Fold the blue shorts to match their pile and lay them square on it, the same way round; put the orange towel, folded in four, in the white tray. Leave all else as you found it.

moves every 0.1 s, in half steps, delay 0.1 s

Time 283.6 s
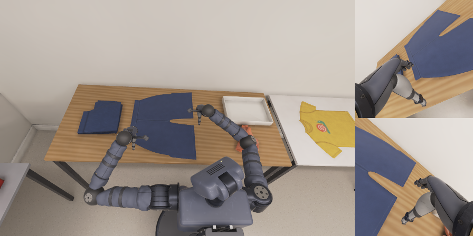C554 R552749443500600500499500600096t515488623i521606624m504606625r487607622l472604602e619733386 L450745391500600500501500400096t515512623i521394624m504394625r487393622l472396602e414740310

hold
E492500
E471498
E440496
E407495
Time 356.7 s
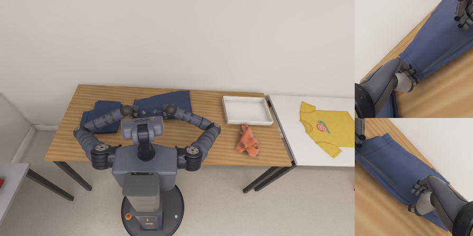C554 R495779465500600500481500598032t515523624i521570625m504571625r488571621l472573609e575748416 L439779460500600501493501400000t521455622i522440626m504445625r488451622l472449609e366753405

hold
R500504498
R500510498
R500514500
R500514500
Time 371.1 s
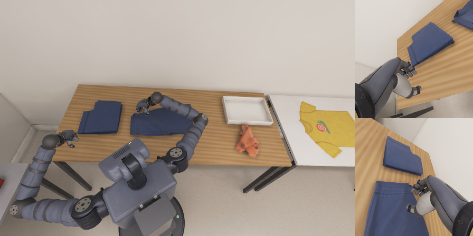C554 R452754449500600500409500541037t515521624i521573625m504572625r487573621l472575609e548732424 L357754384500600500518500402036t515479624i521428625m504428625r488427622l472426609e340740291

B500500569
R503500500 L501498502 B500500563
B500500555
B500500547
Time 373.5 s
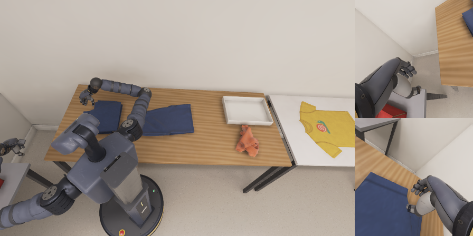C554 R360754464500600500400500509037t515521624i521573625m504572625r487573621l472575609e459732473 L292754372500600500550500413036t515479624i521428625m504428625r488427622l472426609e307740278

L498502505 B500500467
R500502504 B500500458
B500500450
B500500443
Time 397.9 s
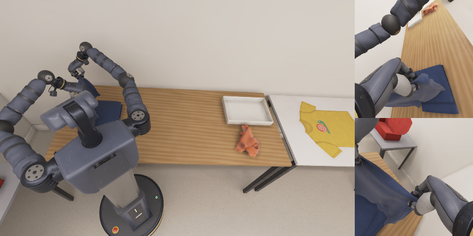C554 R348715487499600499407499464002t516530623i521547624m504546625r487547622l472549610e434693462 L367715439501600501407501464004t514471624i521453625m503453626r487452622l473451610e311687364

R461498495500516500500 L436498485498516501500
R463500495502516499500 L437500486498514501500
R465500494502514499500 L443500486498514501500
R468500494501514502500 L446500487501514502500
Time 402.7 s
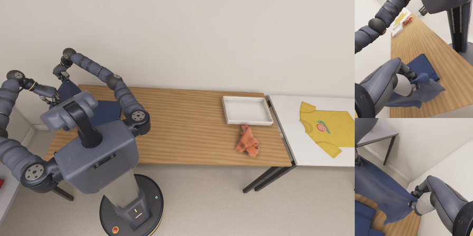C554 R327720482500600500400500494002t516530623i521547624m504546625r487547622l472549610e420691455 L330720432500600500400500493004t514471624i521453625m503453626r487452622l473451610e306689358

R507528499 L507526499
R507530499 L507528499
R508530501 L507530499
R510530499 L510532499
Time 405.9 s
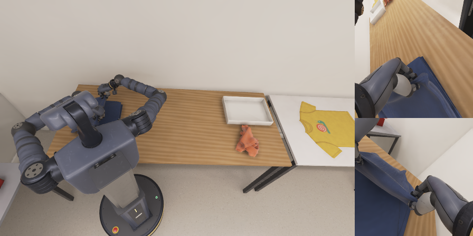C554 R378760486477597500403477493002t515530623i521547624m504547626r487547622l472549610e485721458 L382760435477597500403477493004t514471624i521453625m503453626r487452622l473451610e322704375

R527518503498500504500 L527518500501500504500
R525518502500500503500 L525516502501500504500
R525514502501500504500 L525514502500500506500
R525514502500500506500 L524516500
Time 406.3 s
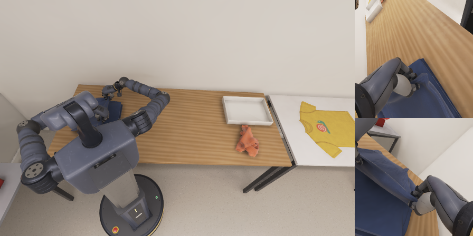C554 R384764487474596500404474493002t515530623i521547624m504547626r487547622l472549610e491723456 L388764436474596500404474494004t514471624i521453625m503453626r487452622l473451610e326705378

R523514501 L523514501501500504500
R513510502 L514508501
R504502502
R500500500501500502500
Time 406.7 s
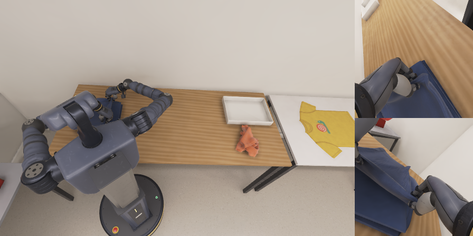C554 R389767487471596500404471494002t515530623i521547624m504547626r487547622l472549610e495723454 L392767436471596500405471493004t514471624i521453625m503453626r487452622l473451610e330706381

hold
hold
R500498500
hold
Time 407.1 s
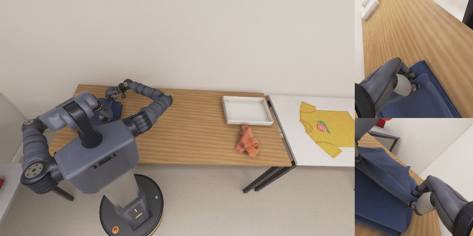C554 R388767487471596500405471493002t515530623i521547624m504547626r487547622l472549610e495723454 L392767436471596500405471493004t514471624i521453625m503453626r487452622l473451610e330706381

R500500500
R506504500 L504504499
R511508501500500503500 L510508499500500503500
R517510501 L516510500498500504500
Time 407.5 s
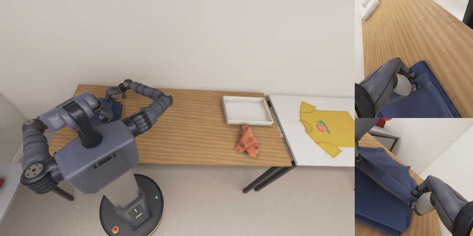C554 R389768487471596500405471493002t515530623i521547624m504547626r487547622l472549610e495724454 L392767436471596500405471493004t514471624i521453625m503453626r487452622l473451610e330706381

R518512500500500503500 L517512501498500504500e517512507
R520512501500500503500 L518514500501500504500e519522507
R520514501500500506500 L518514500501500504500e518520505
R520516501500500506500 L520514498500500506500e521514508
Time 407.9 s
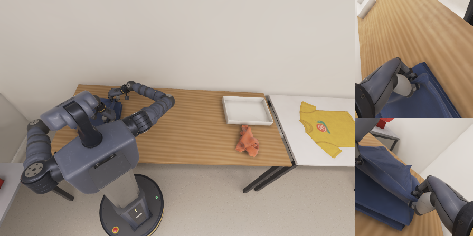C554 R393770487468595500406468493002t515530623i521547624m504547626r487547622l472549610e498724452 L396771437467595500406468494004t514471624i521453625m503453626r487452622l473451610e334709382

R523516501501500504500 L521514500500500506500e518506508
R521514503501500504500 L520514501501500504500e518508508
R518512503 L517512501501500504500e518514505
R517512501500500503500 L514512501e517516504
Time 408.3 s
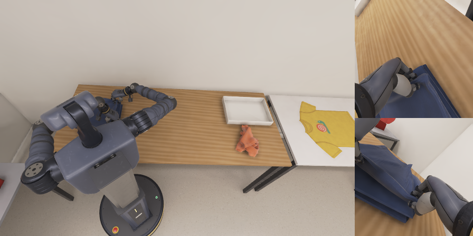C554 R397774488464593500407464493002t515530623i521547624m504547626r487547622l472549610e501725450 L400774437464593500407464494004t514471624i521453625m503453626r487452622l473451610e338711384

R514512501500500503500 L513510499500500503500e515518502
R510508502 L509506498
R506504500
hold
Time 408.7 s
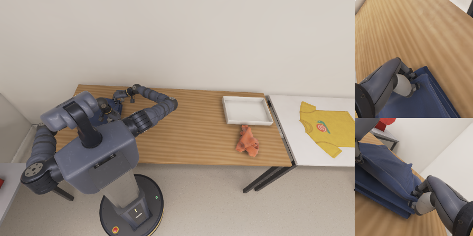C554 R399775488462593500408462493002t515530623i521547624m504547626r487547622l472549610e503726448 L402775437462593500408462494004t514471624i521453625m503453626r487452622l473451610e341714385

hold
hold
Rt503531487i498484492m501492495r500503500l499503500 Lt505465486i498516492m502508495r500498501l499497500
Rt501514496i500503500m500509500r500511501l498511501 Lt503483495i500494501m500491500r500491501l497486502
Rt500492501i500526503m500526500r499526502l498523501 Lt501506500i500476502m500480500r499474501l498473501
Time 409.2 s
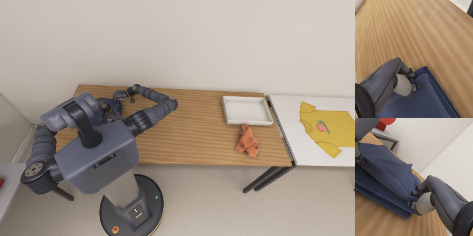C554 R399775488462593500408462493003t515530623i521547625m503548626r487548622l472551610e503726448 L402775437462593500408462494004t514471624i521452625m505451626r487450622l472449610e341714385

Rt499483502i500532502m500530501r500526501l500527500 Lt501516501i500473501m498473501r499473499l501473499
Rt499478502i499527499m502523499r501517499l502519499 Lt501521501i499477498m499479498r501480499
Rt500487501i500513498m501510499r501509498l502510499 Li500486498m500486498r501490499l502491498
R499498498t500497499i500503498r500506499l501505499 L498500501t500504500i500489499m500494499
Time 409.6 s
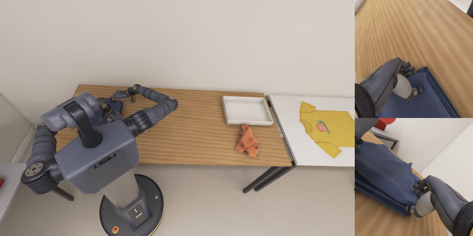C554 R400776488463593500407463493045t515517625i521577627m503577626r487574623l471577610e503726448 L402775437463593500407463494041t515482624i521428626m504426626r487424622l472422610e341714385

Rt500501500i500499500 Lt500499500i500497500m500498500
Rr500502500 Li500501501
hold
hold
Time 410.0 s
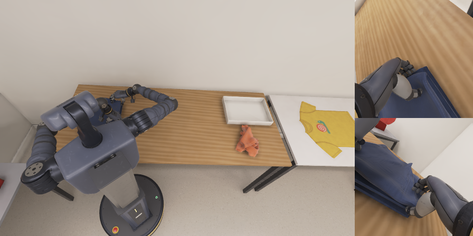C554 R400775488463593500407463493051t515514624i521580625m504580625r487580622l472582609e503726448 L402775437463593500407463494052t515486624i521419625m504420625r487420622l473418609e341714385

R500498500 L500498500
hold
R500496500 L502498499
L502498499
R502498499 L502496499
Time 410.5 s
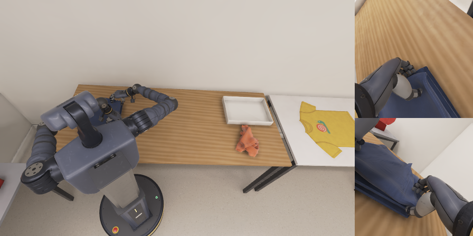C554 R399775488463593500407463493050t515514625i521579626m504580625r487580622l472582609e503726448 L402775437463593500407463494051t515486624i521420626m504420625r487420622l473418609e341714385

R502498499
R503496500 L501498502
L501498502
R500498500 L502496499
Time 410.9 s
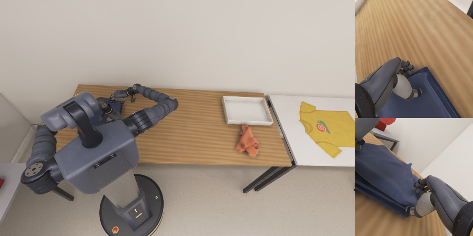C554 R400774488463593500407463493050t515514625i521579626m504580625r487580622l472582609e504725448 L403775437463593500407463494051t515486624i521420626m504420625r487420622l473418609e341714385

R502498499 L502496499
hold
R500498500 L500498500
R500498500 L502498499
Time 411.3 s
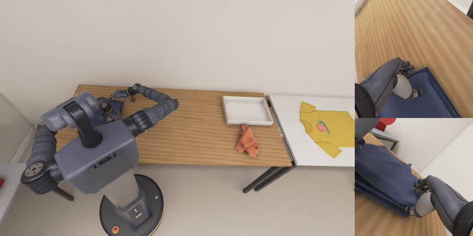C554 R400774488463593500407463493050t515514625i521579626m504580625r487580622l472582609e504725448 L403774437463593500407463494051t515486624i521420626m504420625r487420622l473418609e341714385

L502498499
R502498499
L500498500
R500498500
hold
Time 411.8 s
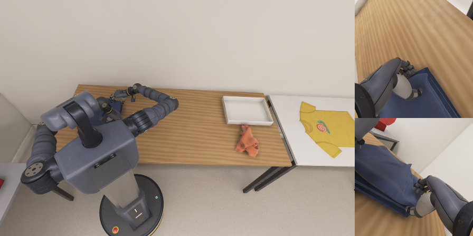C554 R400774488463593500407463493050t515514625i521579626m504580625r487580622l472582609e504725448 L403774437463593500407463494051t515486624i521420626m504420625r487420622l473418609e341714385

hold
hold
R504486499499500498500 L503490500
R507474499499500496500 L504480499500500497500
R511466498500500494500e512468508 L506474498500500494500
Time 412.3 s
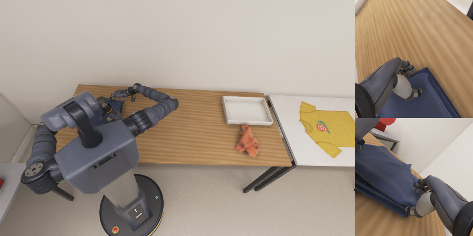C554 R401773488463593500407463493050t515514625i521579626m504580625r487580622l472582609e505724448 L403773437463593500407463494051t515486624i521420626m504420625r487420622l473418609e341713385

R513466497500500494500 L506474498500500494500
R517462498500500494500 L507472499500500494500
R519464497499500493500 L507470499500500494500
R521462497501500492500 L506466498499500493500
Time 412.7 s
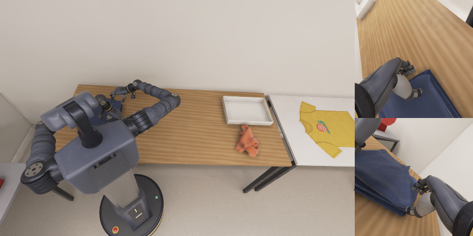C554 R404765487467594500406467493050t515514625i521579626m504580625r487580622l472582609e508718449 L405767437466594500406466494051t515486624i521420626m504420625r487420622l473418609e340712385

R527464495499500490500 L505464496499500493500
R529464493501500489500 L505462493499500490500
R532464491501500489500 L505464493499500487500e483480496
R533468489499500490500 L505466490499500487500e482472497
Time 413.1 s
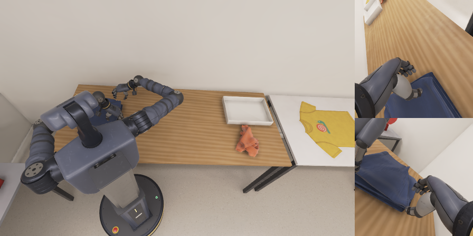C554 R410757487474597500404474493050t515514625i521579626m504580625r487580622l472582609e512711449 L406760436472596500404472494051t515486624i521420626m504420625r487420622l473418609e339710385

R533472489499500490500 L504468489501500489500e478476493
R533476489499500490500 L504472489501500489500e481482493
R532480491499500490500 L502474490499500490500e483484493
R530484489499500493500 L502476490499500493500e486486493
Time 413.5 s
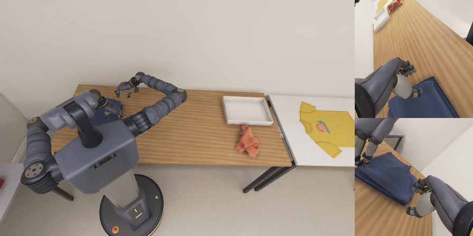C554 R417751484482598500402482494050t515514625i521579626m504580625r487580622l472582609e516704447 L408753434481598500402481494051t515486624i521420626m504420625r487420622l473418609e334705384

R526486490500500494500 L503478492499500493500e486484493
R516492494 L502486496500498494500
L500496497
R500500500 L500500500500500500500
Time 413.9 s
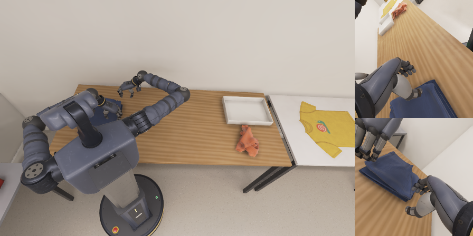C554 R423748482486599500401486494050t515514625i521579626m504580625r487580622l472582609e520699445 L408748432486599500401486493051t515486624i521420626m504420625r487420622l473418609e332702383

hold
R500500500499500498500 L497500500
R500496497499502498500 L483492496502492499500
R500492497499506498500 L468484494500484497500
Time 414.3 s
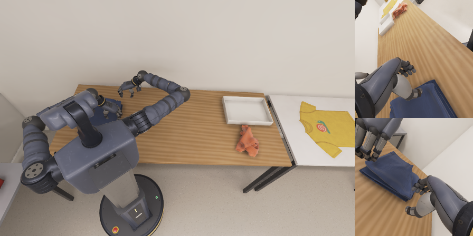C554 R423748483486599500401486494050t515514625i521579626m504580625r487580622l472582609e520699445 L408748432486599500401486493051t515486624i521420626m504420625r487420622l473418609e332702382

R500488497502508499500 L461480492500480497500
R499488496502510499500 L458480492500480497500
R500490497499510498500 L457478490503480497500
R502490499499510498500 L457478490503480497500
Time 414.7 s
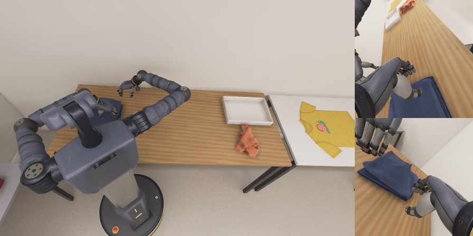C554 R423746482487599501401487499050t515514625i521579626m504580625r487580622l472582609e521698444 L401745431488599499403488480051t515486624i521420626m504420625r487420622l473418609e324701377

R502488499499510498500 L455478489500478497500
R500488497499510498500 L454478487500476497500
R500488497500510497500 L451478487502476496500
R500486497500510497500 L450478485502474496500e459484453
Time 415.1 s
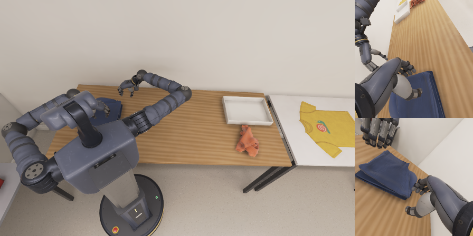C554 R423744482488599500401488507050t515514625i521579626m504580625r487580622l472582609e522696444 L391740429490600498407490464051t515486624i521420626m504420625r487420622l473418609e315699369

R500486497499512498500 L447478485502474496500
R500486497499512498500 L446478484502472496500
R500484497500514497500 L443478481502470496500
R502484496500514497500 L442478479502470496500
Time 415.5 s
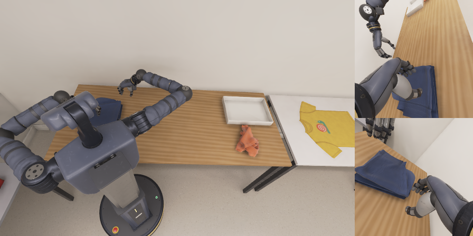C554 R423741481490599501402490516050t515514625i521579626m504580625r487580622l472582609e523695443 L380735425494600498416494446051t515486624i521420626m504420625r487420622l473418609e307696358

R502484496499514498500 L440480478502470496500
R502484496499514498500 L440482478502470496500
R502484496499514496500 L442484476502468496500
R500484497499514496500 L441486475502468496500
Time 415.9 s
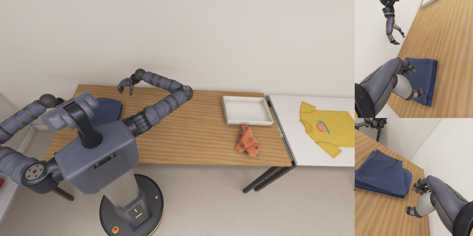C554 R424738480492600501404492526050t515514625i521579626m504580625r487580622l472582609e523693442 L367731421498600499431498428051t515486624i521420626m504420625r487420622l473418609e300695345

R500484497499514498500 L439488473500468497500e481486436
R500484497499514498500 L439488473500466500500
R502484496500514497500 L444488472500468500500
R502486496500514497500 L445492471500468500500
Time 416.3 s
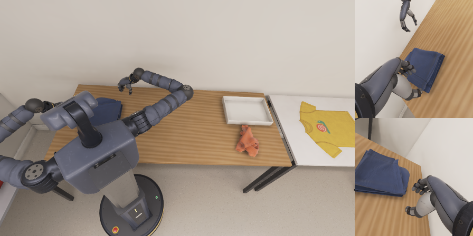C554 R424734480494600501407494536050t515514625i521579626m504580625r487580622l472582609e524692442 L354728415500600500451500413051t515486624i521420626m504420625r487420622l473418609e296692331

R502484499499514498500 L444492469498468501500
R500484497499514498500 L445492468498470501500
R500486497499512496500 L451492469500470500500
R502486496499512496500 L452492470500472500500
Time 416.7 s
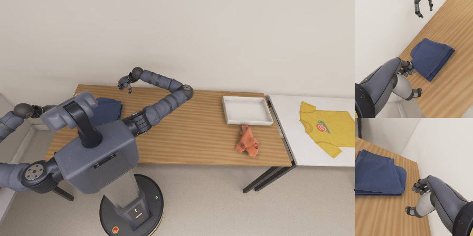C554 R424731479496600501411496546050t515514625i521579626m504580625r487580622l472582609e523692442 L342726408500600500473500404051t515486624i521420626m504420625r487420622l473418609e294691318

R502486496499512498500 L454494469500474500500
R500488497499512498500 L455494467498474501500
R502488499500510497500 L459496469498474501500
R502488499500510497500 L461496471500476500500
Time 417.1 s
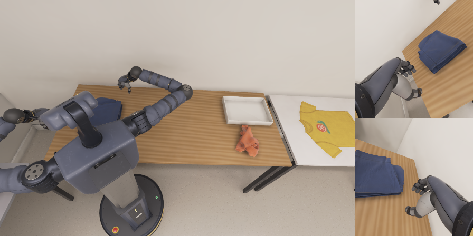C554 R425728479498600501416498554050t515514625i521579626m504580625r487580622l472582609e522693443 L332724402500600500493500400051t515486624i521420626m504420625r487420622l473418609e294691307

R502488499499510498500 L462496472500478500500
R500488497499510498500 L465496472500478500500
R500490497499508498500 L466498474500478500500e506492465
R500492497499508498500 L466498474498480501500e506494468
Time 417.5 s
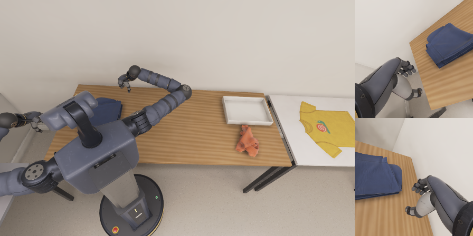C554 R425726478499600500420499560050t515514625i521579626m504580625r487580622l472582609e521694444 L324724395500600500511500401051t515486624i521420626m504420625r487420622l473418609e295690298

R500492497500508497500 L469498474498480501500e506496468
R502492499500508497500 L472500474500482500500e508500469
R500492500 L481500485500490500500e504500480
R500496500500502500500 Le500500494
